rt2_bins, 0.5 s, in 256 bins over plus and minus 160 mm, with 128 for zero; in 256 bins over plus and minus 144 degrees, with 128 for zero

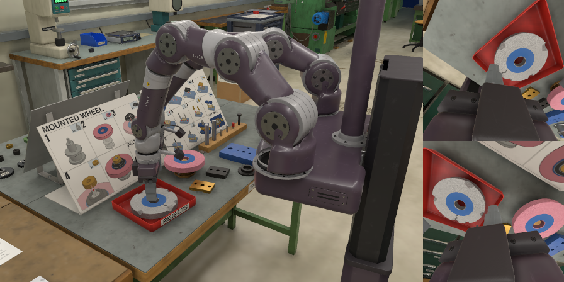R 541 -37 90, 0 0 -100, 43 -90 0, 0. L 460 124 89, 0 0 -100, 43 -90 0, 0. Base. Camera -108 930 711, 38 -83 -42, -91 -42 0

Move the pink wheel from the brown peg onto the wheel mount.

0 135 52 130 128 128 130 255 131 51 130 128 128 130 255 128 128 128
